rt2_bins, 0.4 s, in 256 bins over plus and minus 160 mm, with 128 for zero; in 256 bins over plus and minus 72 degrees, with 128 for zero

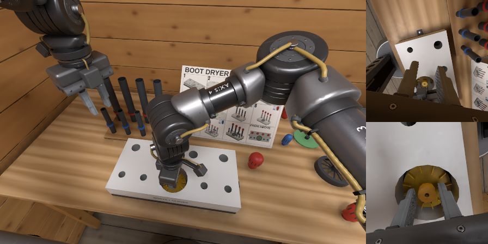R 348 73 66, 0 0 -100, -100 6 0, 35. L 411 270 307, 0 0 -100, 88 -47 0, 28. Base. Camera 129 12 578, 68 10 -73, 14 -99 0

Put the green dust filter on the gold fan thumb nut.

0 128 128 139 128 128 128 172 128 128 128 128 128 128 189 128 128 128
